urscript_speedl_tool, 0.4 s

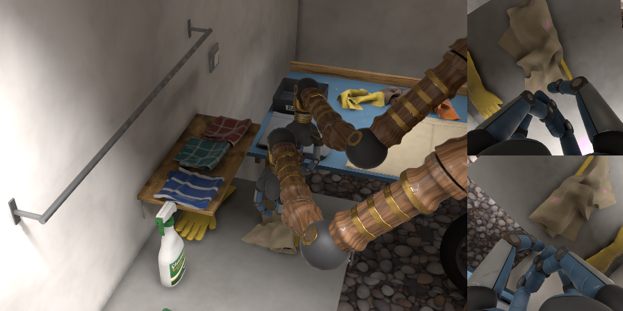R 195 1202 1554, -10 96 -26, -97 -4 25, 21, tips 0 -15 169, -25 0 113, 0 25 179, 14 0 153. L 119 1187 1331, 0 99 11, 100 -1 8, 25, tips 0 20 175, -25 0 113, 0 -25 179, 15 0 152. Base. Camera 2206, -1 59 81, 100 1 0

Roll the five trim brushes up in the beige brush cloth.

speedl(in_tool([0.078, 0.050, 0.057, 0.01, -0.11, -0.12]), a=5) # right
rq_move(228) # right
set_thumb([0.000, 0.001, -0.005]) # right
set_index([0.000, 0.000, 0.000]) # right
set_middle([0.000, 0.000, 0.000]) # right
set_ring([0.000, 0.000, 0.000]) # right
speedl(in_tool([-0.031, -0.062, 0.052, -0.05, 0.09, 0.44]), a=5) # left
rq_move(222) # left
set_thumb([0.000, 0.000, 0.000]) # left
set_index([0.000, 0.000, 0.000]) # left
set_middle([0.000, 0.000, 0.000]) # left
set_ring([0.000, 0.000, 0.000]) # left
set_base([0.000, 0.000, 0.000])
